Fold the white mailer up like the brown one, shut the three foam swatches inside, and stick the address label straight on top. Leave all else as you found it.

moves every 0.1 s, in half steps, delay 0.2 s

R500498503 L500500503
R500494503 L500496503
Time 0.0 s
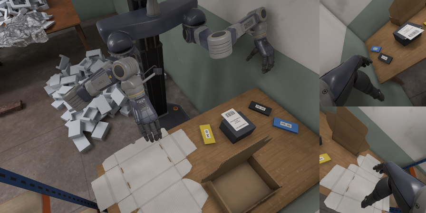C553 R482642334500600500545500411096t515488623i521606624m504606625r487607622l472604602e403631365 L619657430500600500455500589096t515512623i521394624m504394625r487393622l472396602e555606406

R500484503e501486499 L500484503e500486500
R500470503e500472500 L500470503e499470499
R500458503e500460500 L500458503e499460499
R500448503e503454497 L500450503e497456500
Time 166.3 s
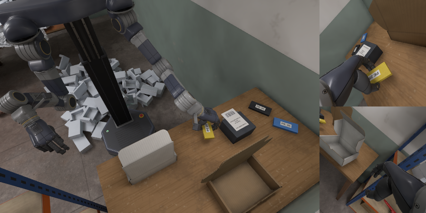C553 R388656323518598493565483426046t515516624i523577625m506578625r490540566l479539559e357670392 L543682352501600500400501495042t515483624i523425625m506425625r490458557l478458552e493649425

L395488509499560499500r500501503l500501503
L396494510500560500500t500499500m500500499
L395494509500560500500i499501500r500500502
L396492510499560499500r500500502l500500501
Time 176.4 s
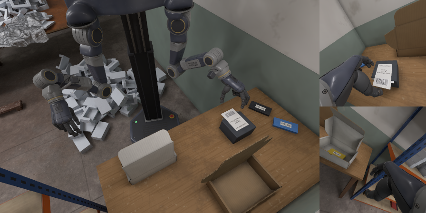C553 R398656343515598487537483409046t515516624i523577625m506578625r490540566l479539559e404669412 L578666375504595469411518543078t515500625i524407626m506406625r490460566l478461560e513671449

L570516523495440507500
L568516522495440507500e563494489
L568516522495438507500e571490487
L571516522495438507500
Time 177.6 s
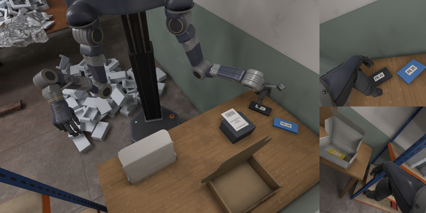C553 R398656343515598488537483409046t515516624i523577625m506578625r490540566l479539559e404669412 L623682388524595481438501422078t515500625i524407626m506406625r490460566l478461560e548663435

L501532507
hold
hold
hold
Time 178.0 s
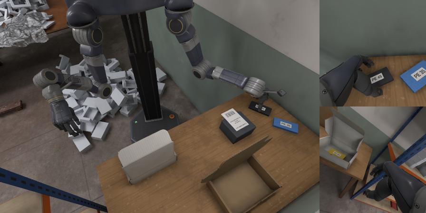C553 R398656343515598488537483409046t515516624i523577625m506578625r490540566l479539559e404669412 L626692390525595482442500418078t515500625i524407626m506406625r490460566l478461560e548663435

hold
hold
hold
L499496501
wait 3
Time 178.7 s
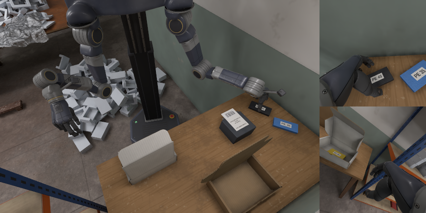C553 R398656343515598488537483409046t515516624i523577625m506578625r490540566l479539559e404669412 L626691390525595482442500418078t515500625i524407626m506406625r490460566l478461560e548663435

L501510501t500493500i500507500m500508500
L501522501t500490500i500511500m500512500
L503528500500502500500t500490500i500511500m500512500
L503526500t500490500i500510500m500511500
L504524502500502500500t500491500i500505500m500505500
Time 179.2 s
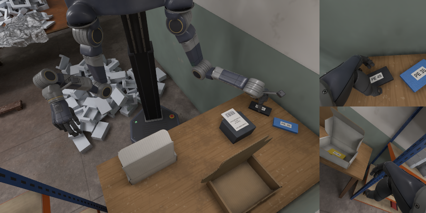C553 R398656343515598488537483409046t515516624i523577625m506578625r490540566l479539559e404669412 L627694390525595482442500418067t515495625i524413626m506413625r490460566l478461560e548664435

L501520501t500498500i500505500m500504500
L500514503500502500500t500502500i500501500m500501500
Lt500497499i500502499m500503499r500500499l501500499
Lt500491499i500503499m500504499r500500497l501500497
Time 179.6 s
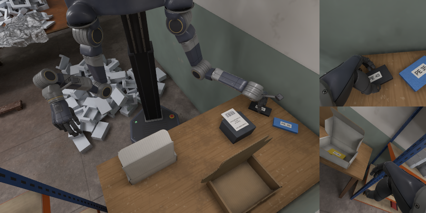C553 R398656343515598487537483409046t515516624i523577625m506578625r490540566l479539559e404669412 L627698390525595482441500419050t516487625i524422626m506422625r490460566l478461560e547664435

Lt500489499i499504499
Lt500488499i499506500m500505500r500500497l501500497
Lt500488499m500506500r500500497l501500497
Li500507500m500507499r500500497
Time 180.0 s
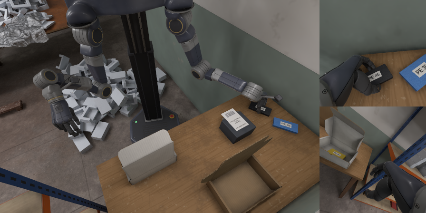C553 R398656343515598488537483409046t515516624i523577625m506578625r490540566l479539559e404669412 L628700390525595482440500420049t516487624i524422625m506423625r490460564l479461558e547664436

Lt500488499i500507499r500500497l500500498
Lr500500497l500500498
hold
L500496500t501490498r500499497l500499498
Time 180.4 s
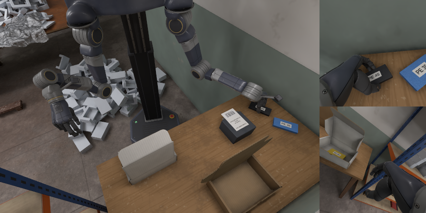C553 R398656343515598488537483409046t515516624i523577625m506578625r490540566l479539559e404669412 L628700390525595482440501420045t515485624i524425625m506425625r491460560l479461554e547664436

L500472500t501492499i499504500m500504500
L500442500t500494500i500503500m500503500
L496412498t500497500i500502500m500502500r499498500l500499499
L489394497500502500500t500498500i500501500m500501500l500499501
L466394493500512500500t500499500r499499502l500500502e519490497
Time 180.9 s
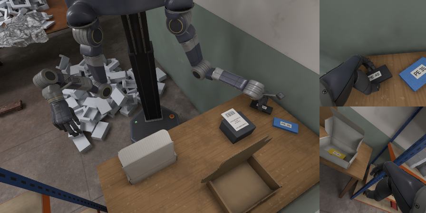C553 R398656343515598488537483409046t515516624i523577625m506578625r490540566l479539559e404669412 L627692390525595482440500420043t515484624i524426626m506426625r491459557l479460552e549663434

L443408487499524499500t500499500i500500499m500500499r500501503l500501503e503498506
L413442482499536499500t501500500r500501503l501501503e474516516
L392474479500544500500r500501503e448528523
L382490477501548499500t500498499i500501500m500501500l501500502e433530528
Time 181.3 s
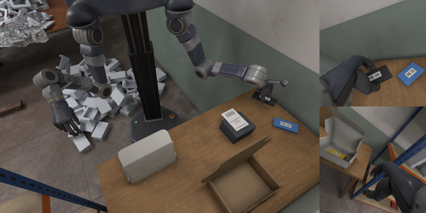C553 R398656343515598488537483409046t515516624i523577625m506578625r490540566l479539559e404669412 L621672387524595479433500425044t515485625i524425625m506426625r490458559l478460554e551662434

L381496476501548499500t500493499i499503500m500502500e429526529
L381498476500548500500t500489499i499505500m500504500r500499498l500499498e429524529
L382496474499550499500m500505499l500500498e431520528
L384496476499550499500t501489499i500507500m500506499r500500497l500500498
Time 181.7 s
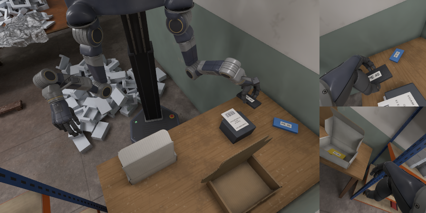C553 R398656343515598487537483409046t515516624i523577625m506578625r490540566l479539559e404669412 L596668382516595473412502452045t516485624i524425625m506425625r490459562l479460556e538668440

L384496476500548500500t500492499i500505499r500499497l500499498
L384496476500548500500t500495499i500504499m500504499l500499498
L384496476500550500500t500496500i500502500m500502500
L384496476500550500500t500497500r500500501l501501501
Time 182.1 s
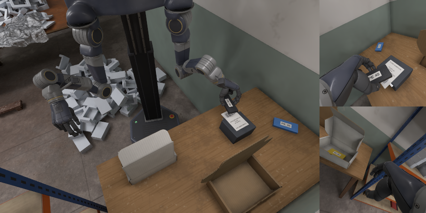C553 R398656343515598488537483409046t515516624i523577625m506578625r490540566l479539559e404669412 L570668376507595468401503487042t516483624i524426626m506426625r490459559l478460554e522671446

L384496473500548500500t500498500i500501500m500501500r500501502l501501502
L385498475499548499500t500499500r500501503l501501503
L385498475499550499500r500501503
L385496475500550500500i500501500r500501503l500501502
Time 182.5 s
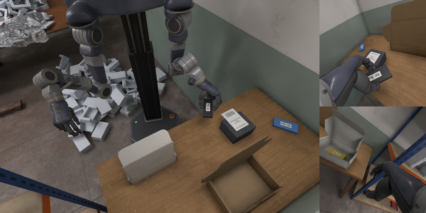C553 R398656343515598488537483409046t515516624i523577625m506578625r490540566l479539559e404669412 L544667370495595468403503524043t515484625i524426626m507426625r490458559l479460554e512671452

L385494475500548500500t501499500m500501500l500500502
L384496473500548500500r500500502l500500502
L384496473500548500500
L385498472500548500500t500498500i500501500e576492420
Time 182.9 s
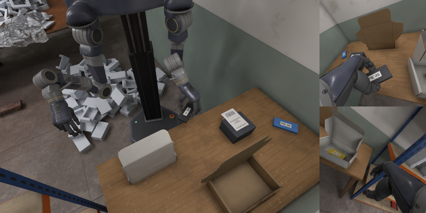C553 R398656343515598488537483409046t515516624i523577625m506578625r490540566l479539559e404669412 L518666364486595472419505558044t515485625i524426626m507426625r490459562l479461556e514671452

L388500466500546500500r500500501e574482400
L399510448500536500500e556474390
L409518429499526501500l500500501e531470388
L426526413500514503500e511466399
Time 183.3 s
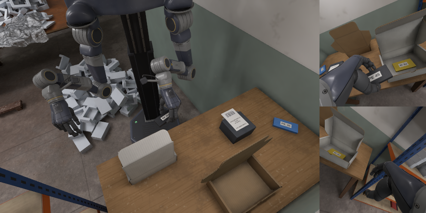C553 R398656343515598487537483409046t515516624i523577625m506578625r490540566l479539559e404669412 L493666358478595479444506583045t516486625i524426626m507426626r490459564l479460558e529670436

L440534404
L451542401
L459552407500500503500
L481566431503500503500
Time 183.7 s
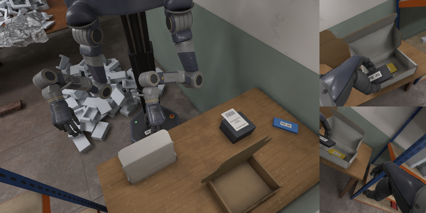C553 R398656343515598488537483409046t515516624i523577625m506578625r490540566l479539559e404669412 L475672340475595482455505589045t516486625i524426626m507426626r490459564l478460558e532662413

L502574458504498504500
L511564479504498504500e504504507
L510548491e505502506
L507536496500498503500
